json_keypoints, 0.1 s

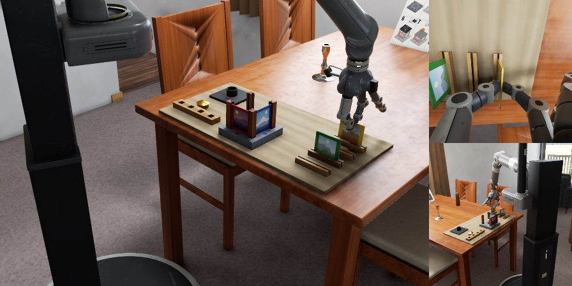R 744 -84 96, 8 4 -100, 92 39 9, 0, tips 0 -11 176, 30 117 164, 0 10 178, -30 118 163. Base. Camera -96 -1181 765, 30 82 -49, 94 -35 -1
{"arm": {"points": [734.5, -87.9, 215.5, 734.7, -87.6, 95.1, 753.1, -79.8, 96.8], "thumb": [0.0, -11.3, 175.6], "index": [30.3, 117.1, 163.5], "middle": [0.0, 9.8, 177.9], "ring": [-30.3, 117.7, 163.1]}, "base": [0.0, 0.0, 0.000]}

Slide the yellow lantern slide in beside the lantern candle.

{"arm": {"points": [734.5, -87.9, 219.3, 734.6, -87.7, 98.9, 753.4, -79.6, 100.7], "thumb": [0.0, -0.7, 170.1], "index": [30.3, 111.1, 167.5], "middle": [0.0, -8.2, 169.9], "ring": [-30.3, 110.7, 168.1]}, "base": [-0.1, 0.0, 0.000]}
